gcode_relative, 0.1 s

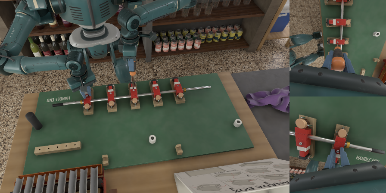R 405 -107 890, 0 0 -100, 30 -95 0, 16. L 439 111 1049, 0 0 -100, 94 -35 0, 29. Base. Camera 1068 -27 1655, -59 18 -79, 29 96 0

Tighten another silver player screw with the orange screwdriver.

T1 G91 G1 X-0.4 Y-0.2 Z-0.5 A-0.1 B0.0 C13.2 S15.8
T2 G91 G1 X0.4 Y-0.1 Z-4.3 A-0.1 B-0.5 C0.4 S0.0
